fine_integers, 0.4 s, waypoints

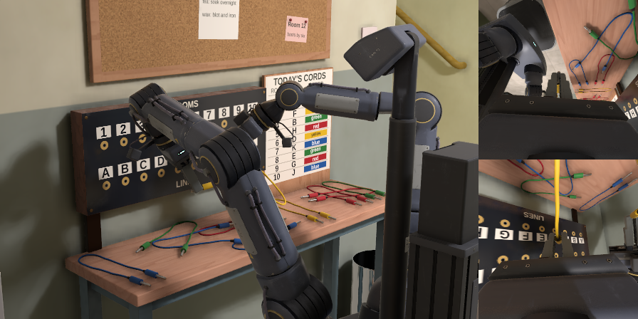R 481 20 241, 58 49 -65, -65 76 -1, 12. L 395 179 200, -18 -42 -89, 93 -37 -1, 5. Base. Camera -757 1141 630, 70 -67 -24, -69 -72 0
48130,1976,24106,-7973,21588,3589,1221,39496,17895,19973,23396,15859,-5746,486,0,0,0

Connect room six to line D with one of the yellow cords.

47256,346,26601,-3770,22437,1674,0,39503,17893,19980,23386,15864,-5733,0,-4,-12,1
